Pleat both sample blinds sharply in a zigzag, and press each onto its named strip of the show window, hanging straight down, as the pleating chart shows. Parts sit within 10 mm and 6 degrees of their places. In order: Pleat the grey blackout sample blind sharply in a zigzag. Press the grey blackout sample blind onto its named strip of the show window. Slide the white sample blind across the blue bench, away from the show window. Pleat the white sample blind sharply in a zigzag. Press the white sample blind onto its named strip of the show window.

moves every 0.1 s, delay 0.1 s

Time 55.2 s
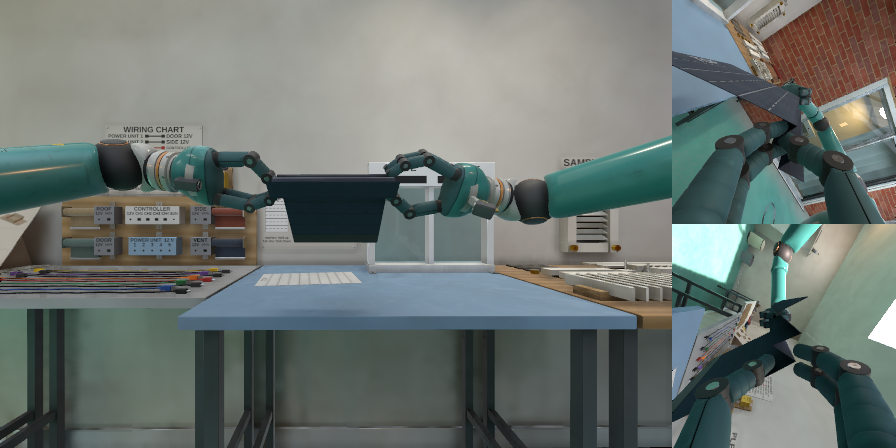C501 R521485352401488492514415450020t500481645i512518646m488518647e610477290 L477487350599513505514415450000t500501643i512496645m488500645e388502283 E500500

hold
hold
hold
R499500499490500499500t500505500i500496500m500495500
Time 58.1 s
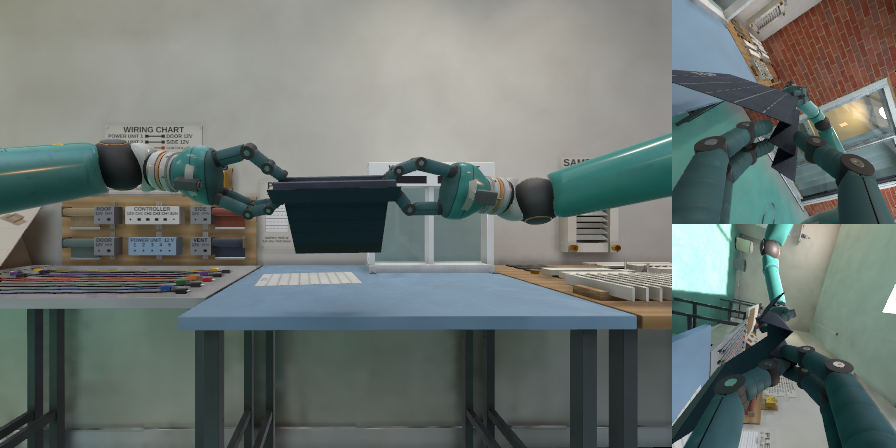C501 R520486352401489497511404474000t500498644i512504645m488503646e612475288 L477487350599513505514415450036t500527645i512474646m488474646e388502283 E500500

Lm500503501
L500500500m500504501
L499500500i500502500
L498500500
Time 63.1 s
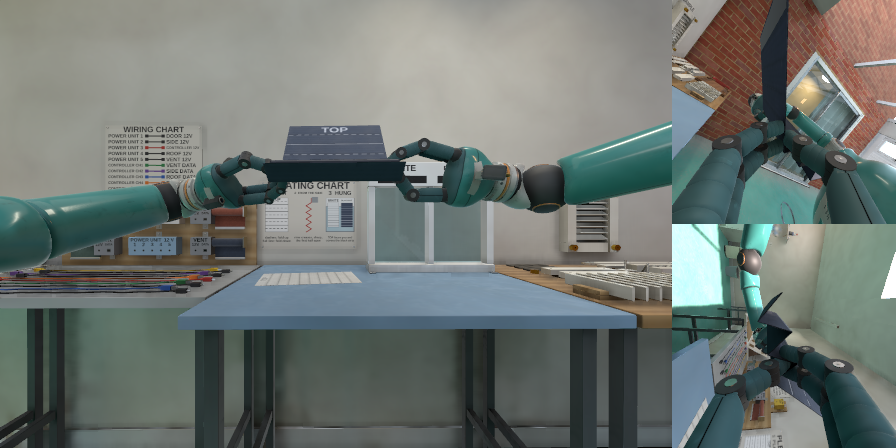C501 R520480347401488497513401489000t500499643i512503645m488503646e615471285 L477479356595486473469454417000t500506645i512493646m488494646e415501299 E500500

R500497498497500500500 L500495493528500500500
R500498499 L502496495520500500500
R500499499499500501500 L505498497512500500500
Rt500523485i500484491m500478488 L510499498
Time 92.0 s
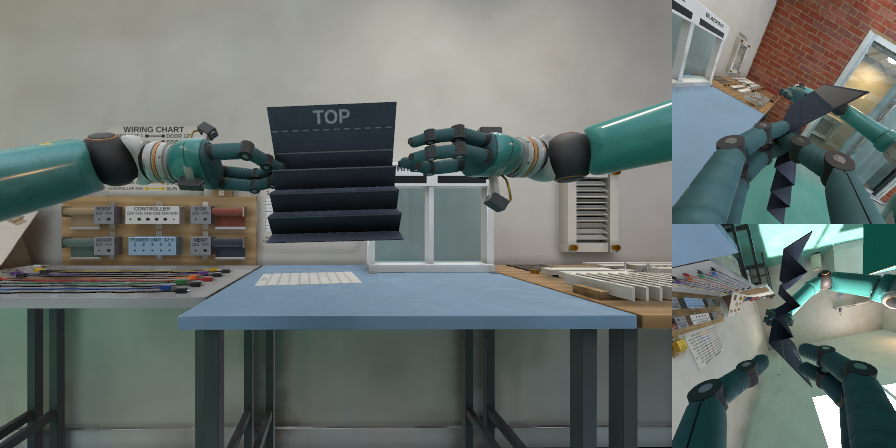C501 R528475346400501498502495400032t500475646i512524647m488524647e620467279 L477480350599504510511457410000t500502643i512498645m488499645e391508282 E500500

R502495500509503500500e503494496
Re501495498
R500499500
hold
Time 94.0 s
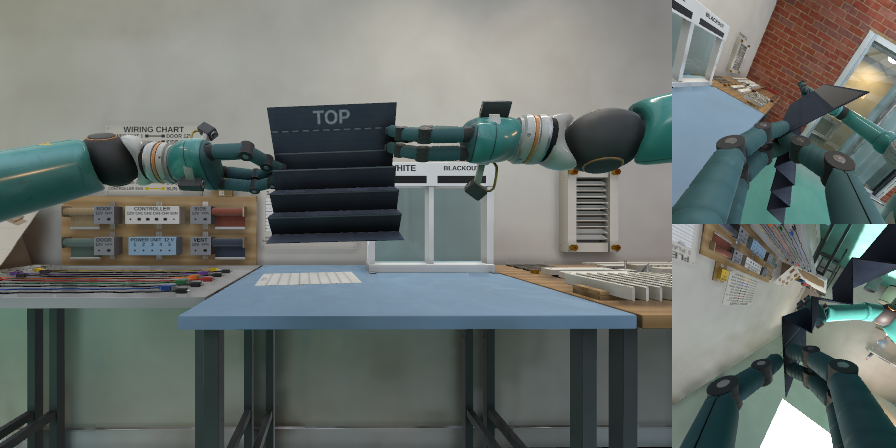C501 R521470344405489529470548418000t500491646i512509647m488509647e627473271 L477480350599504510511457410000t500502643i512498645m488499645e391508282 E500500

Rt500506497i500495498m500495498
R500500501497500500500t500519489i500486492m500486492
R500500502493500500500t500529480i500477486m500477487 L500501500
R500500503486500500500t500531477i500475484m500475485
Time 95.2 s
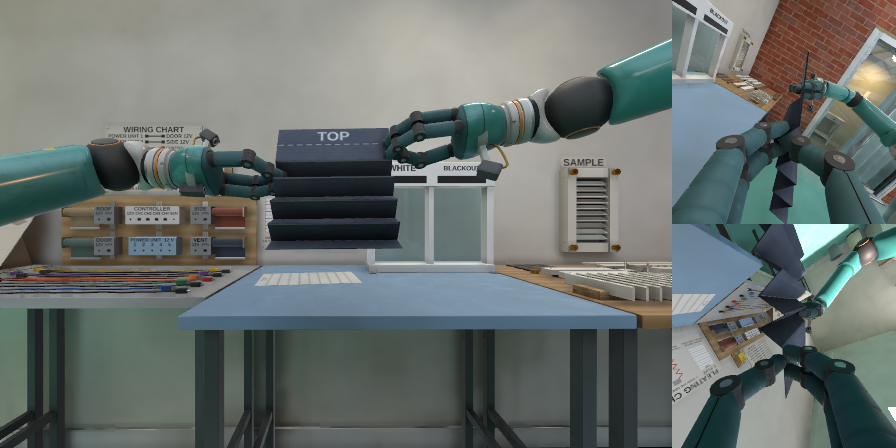C501 R521474351405520523469444423000t500494645i512506646m488506645e618450276 L477484352599506511513456411000t500503643i512497645m488499645e391509282 E500500

R499512510449501501500 L500505503
R499512508451500501500 L500504502499500501500t500478486i500519490m500521487
R499513506453500501500 L501504502t500482489i500515492m500518490
R499512505457501500500e475497520 L501503502
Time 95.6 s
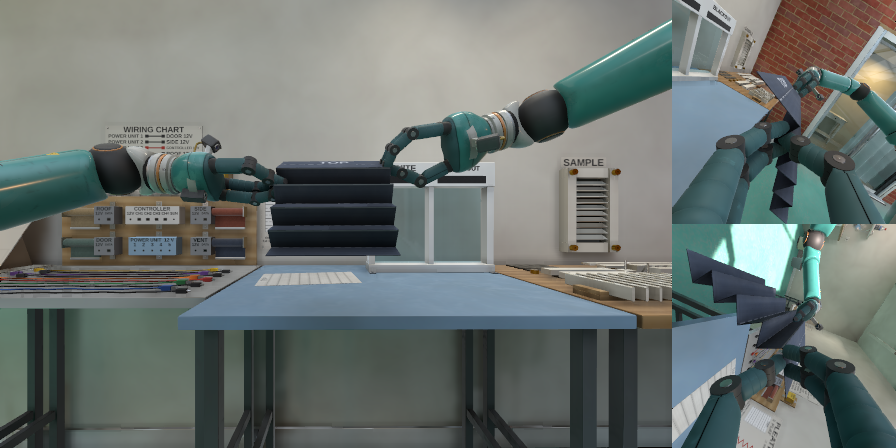C501 R522479354405531504469407480000t500494645i512506646m488506645e608446285 L477486353599507512514456411000t500503643i512497645m488499645e392509282 E500500

R499511503462501500500e477499518 L501503502500499501500
R498509502468500501500 L501502502t500480488i500517491m500519489
R498508501474500501500 L501502501t500479486i500518490m500520487
R496507500482500500500 L501502501t500476484i500520488m500523486
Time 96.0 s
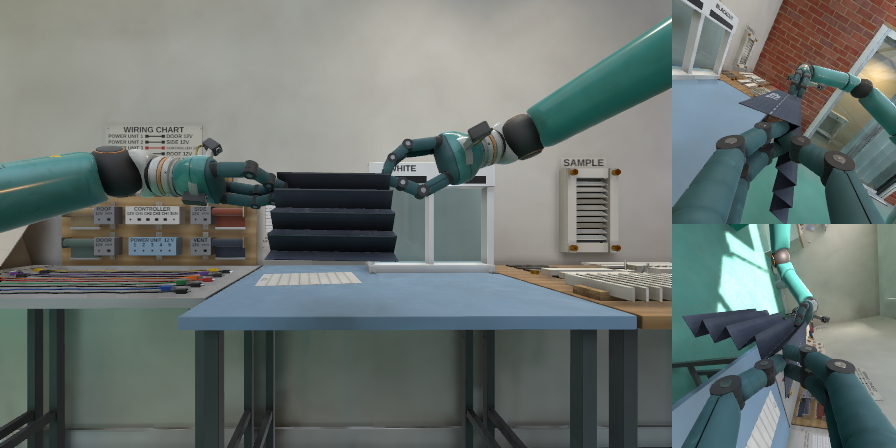C501 R522483355405530491469409526000t500494645i512506646m488506645e600447291 L477487353599508513515456412000t500503644i512497645m488499645e392509282 E500500

R493504499489500500500 Lt500473481i500523486m500524484
R489502499 L501500500
R485501499 Lm500523485
R485501499 Lt500474482
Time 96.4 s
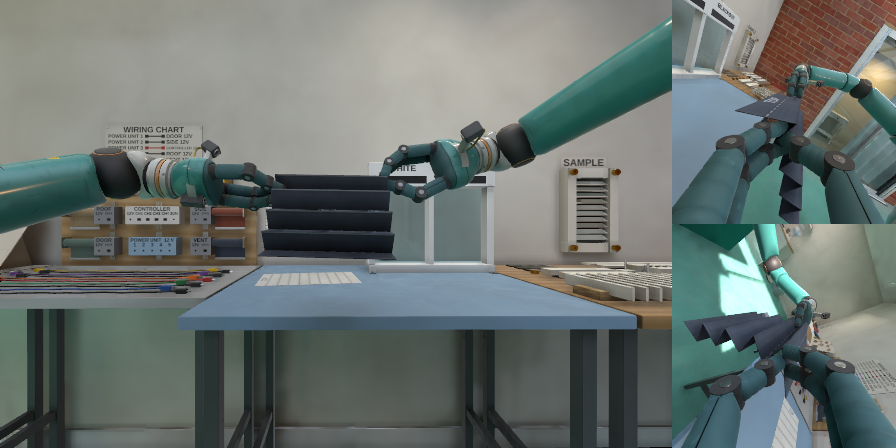C501 R520484355405529489469412535000t500494645i512506645m488506645e598448293 L476488354599509513516456412000t500502643i512497645m488500645e391509282 E500500

R486500498
R487500497503499500500 Lt500473480m500522486
R488500497507499500500
R489499497510499500500
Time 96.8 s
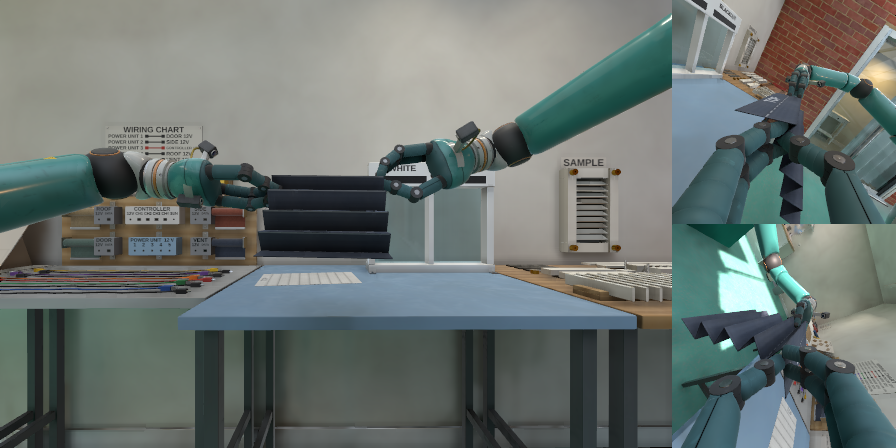C501 R519484356405529490469410531000t500494644i512505645m488506645e598448293 L475488354599509513516456412000t500501642i512497645m488500645e391509281 E500500

R489499497511499500500
R489499497507499500500
R490500497503499500500
hold
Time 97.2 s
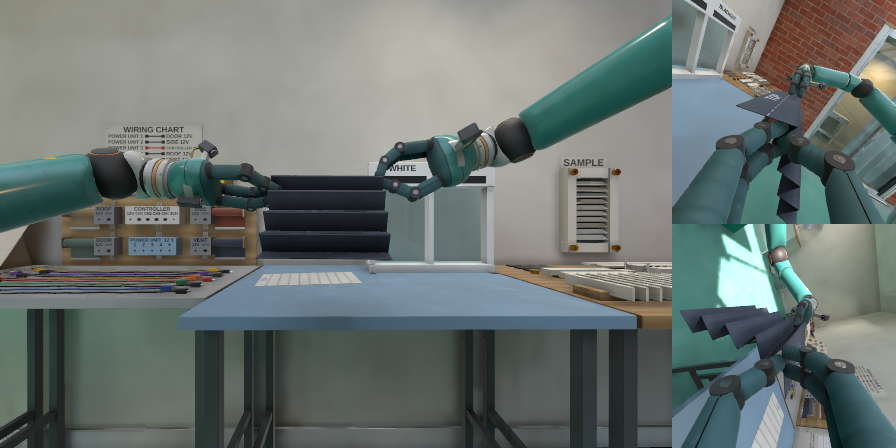C501 R519483356405530493469408522000t500494644i512506645m488506645e600447291 L475488354599509513516456412000t500501642i512497645m488499645e391509281 E500500

hold
R497500498504499500500t500517491i500487494m500487494
R503500498508499500500t500501500i500499500m500499500
R505499498513500500500t500499500i500501500m500501500
R504498498516500500500t500498500i500503500m500503500
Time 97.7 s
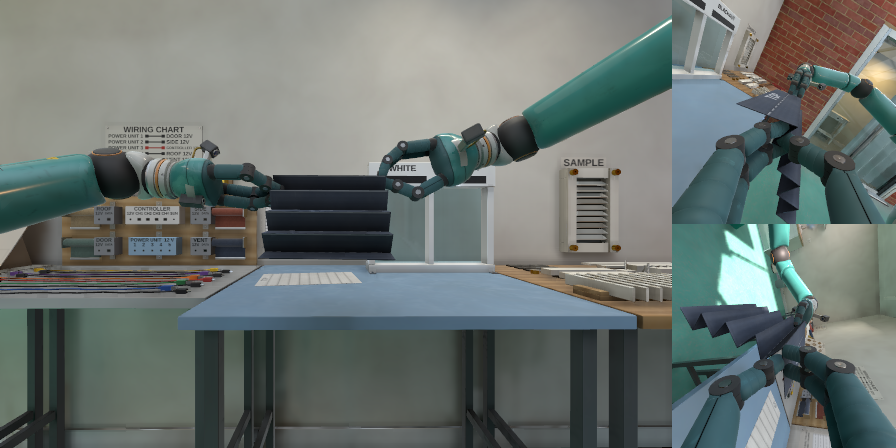C501 R521483355405531495469406515000t500492645i512506646m488506645e602447290 L476488354599508513515456412000t500501642i512497645m488499645e392509282 E500500

R502498499516500500500t500497499i500504500m500504500
R500498499516500500500t500492499i500509500m500509500e508498493 Lt500478486i500519490m500519489
R500500499520498504500t500491500i500511501m500509501 Lt500482489i500515492m500516492
R501501498526495509500i500507501
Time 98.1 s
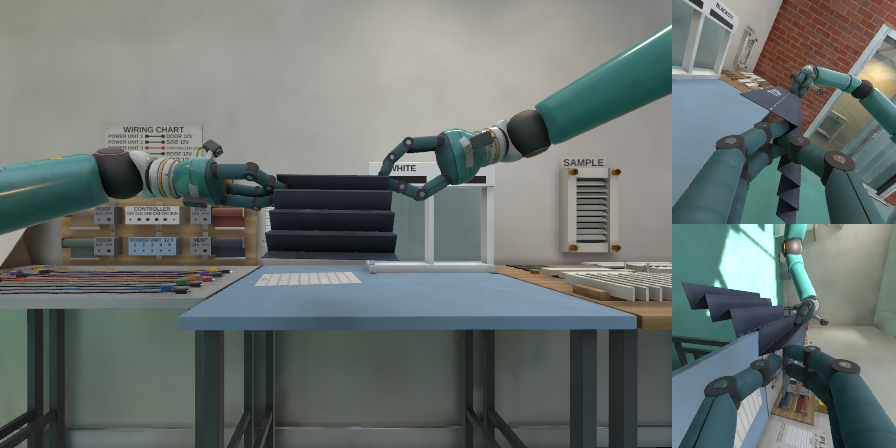C501 R521482355405530501470405492009t500486645i512512646m488512645e606448287 L477487353599508513515456411000t500502643i512497645m488499645e392509282 E500500

R502505498534492513500
R501504498542490516500
R500505498545489517500e499536510 L500500500
R500504499543489517500e491533513
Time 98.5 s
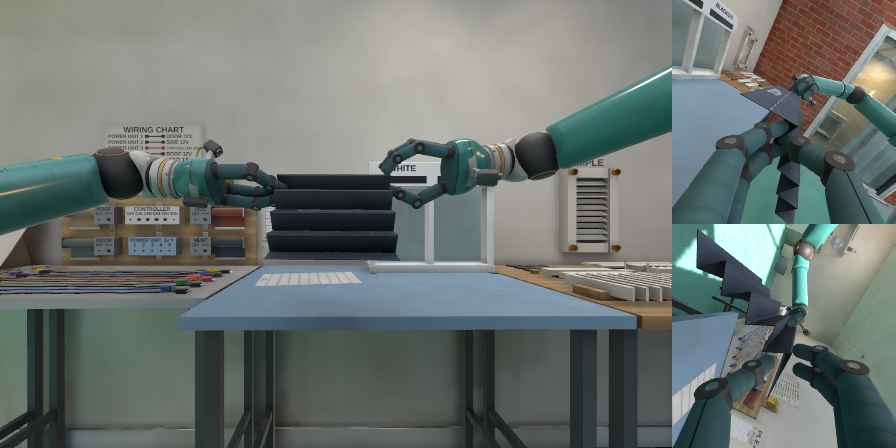C501 R521483354400508498494420441019t500481645i512518647m488517646e609462289 L477487353599508513515456412000t500502643i512497645m488499645e392509282 E500500

R500503499533492513500
R500502499521495509500m500501500
R500502499510498504500
hold
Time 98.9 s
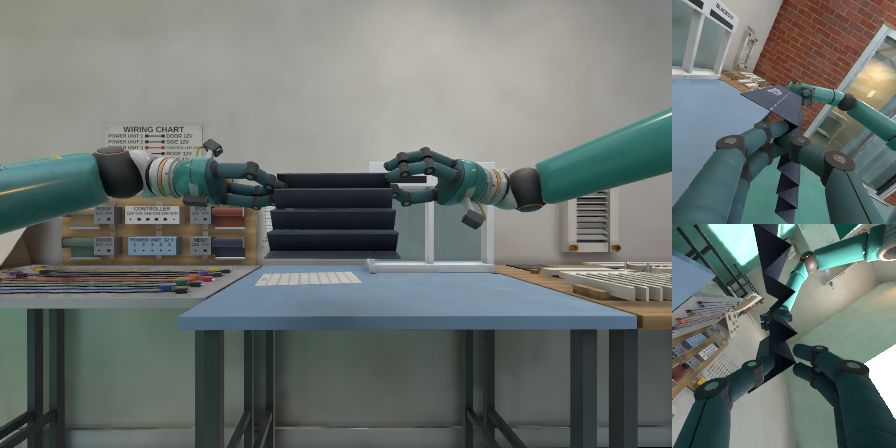C501 R521484353401493487514451414019t500481645i512518647m488517646e606470293 L477487353599508513515456411000t500502643i512497645m488499645e392509282 E500500

hold
R500500500500500500500
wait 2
R498500500492501499500t500504500i500495500m500496500
R497501500485501499500
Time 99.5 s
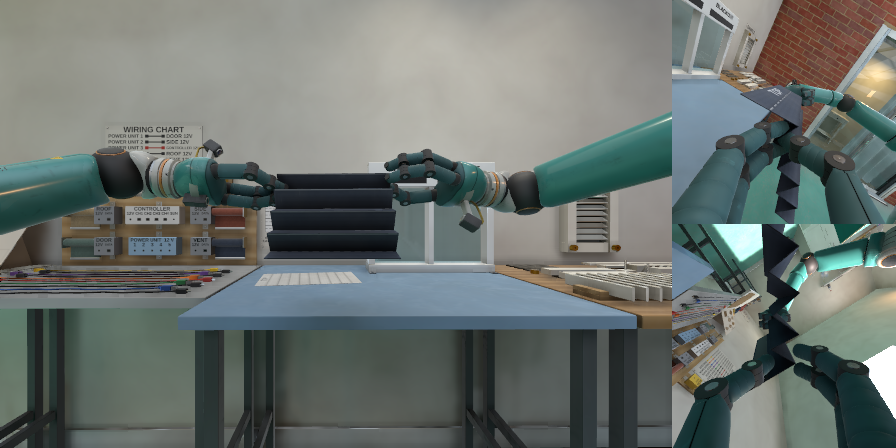C501 R521484353401493488514452414020t500481645i512518647m488518646e606470292 L477487353599508513515456412000t500502643i512497645m488499645e392509282 E500500

R498501501486501499500t500504500i500495500m500496500
R499501501490501499500t500504500i500495500m500496500
Rt500504500i500495500m500496500
Rt500504500i500495500m500496500
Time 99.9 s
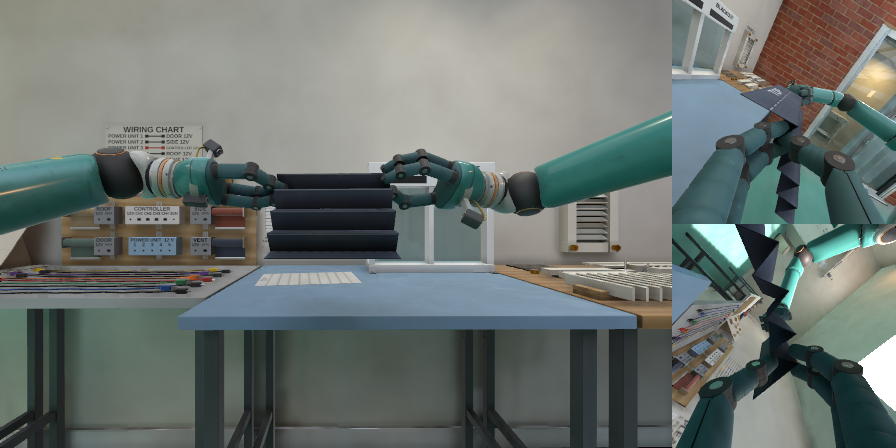C501 R520484353401493491512436424009t500486645i512512647m488513646e607469292 L477487353599508513515456412000t500502643i512497645m488499646e392509282 E500500

Rt500504500i500495500m500496500
Rt500504500i500495500m500496500
Rt500504500i500496500m500496500
Rt500504500m500495500
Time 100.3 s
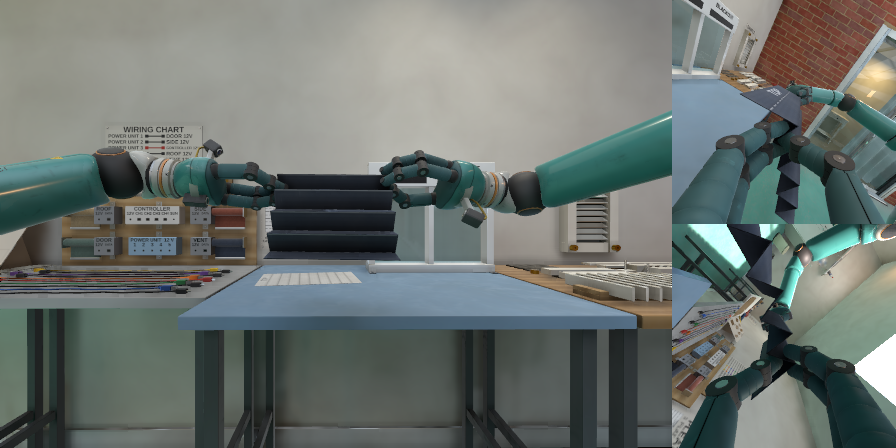C501 R520484353401493491512436424000t500491645i512506647m488509646e607469292 L477487353599508513515456412000t500502643i512497645m488499646e392509282 E500500

Rt500505498i500495498m500496499
Rt500515492i500487493m500489494
Rt500522486i500481489m500483490
Ri500482490
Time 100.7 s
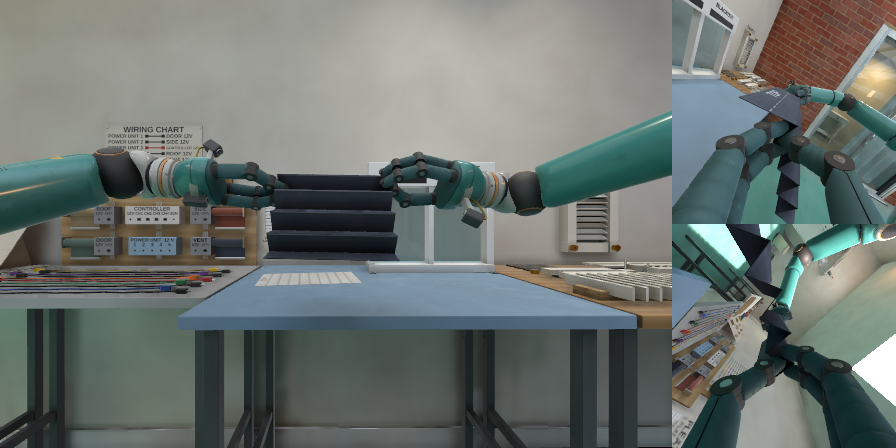C501 R520484353401493491512436424000t500495644i512503646m488504645e607469292 L477487353599508513515456412000t500502643i512497645m488499646e392509282 E500500

Rt500519489m500486493
Rt500522486i500479489m500483491 Lt500484490i500512494m500514492
Rt500518489i500483491m500486493 Lt500494497i500504498m500505498
L499500500t500501500i500499500m500499500
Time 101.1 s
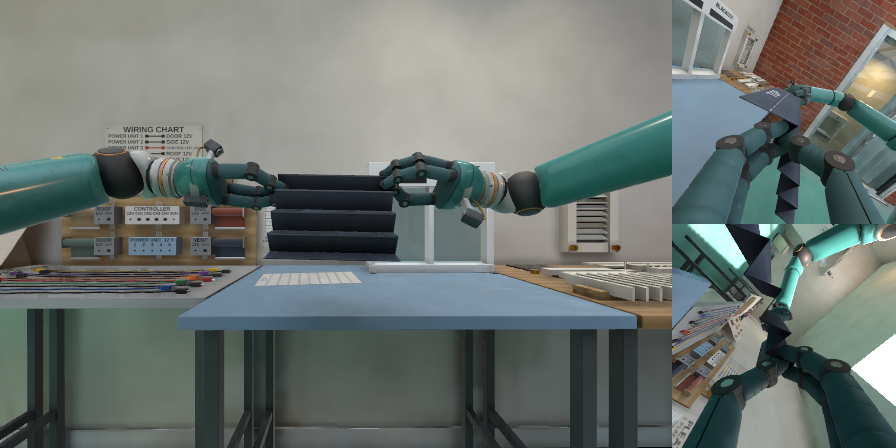C501 R520484353401493491512436424000t500497643i512502645m488503644e607469292 L477487353599508513515456412000t500502643i512497645m488499646e392509282 E500500

Lt500502500i500498500m500498500
L499500500t500503500i500497500m500497500
Lt500504500i500496500m500496500
Rt500519488i500482490m500486493 Lt500515501i500486500m500483500
